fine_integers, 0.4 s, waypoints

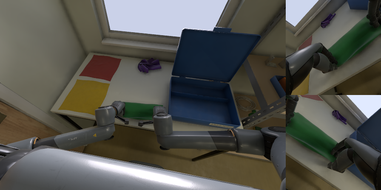R 405 -13 822, -1 0 -100, 100 5 -1, 30, tips 17 24 124, 26 71 125, 6 71 125, -14 68 121. L 401 187 818, -2 1 -100, -100 0 2, 0, tips 15 -38 124, 24 -52 125, 6 -50 126, -13 -47 121. Base. Head 10 56. Camera 119 12 1476, 55 10 -83, 17 -99 0
40540,-1338,82222,-21587,-22699,188,3021,1689,2450,12401,2569,7092,12522,560,7149,12550,-1448,6833,12147,40145,18669,81754,22126,-22168,-278,0,1541,-3775,12433,2386,-5155,12523,560,-4965,12564,-1257,-4704,12077,0,0,0,1731,9781

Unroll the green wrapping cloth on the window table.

41553,-1190,82700,-21687,-22604,190,3662,1654,2015,12373,2599,7296,12517,560,7272,12466,-1527,7318,12138,40143,18728,81459,22123,-22148,-301,10,2055,-6734,11159,2292,-3432,11750,560,-4022,12087,-1211,-4701,12077,-2,1,3,1724,9783
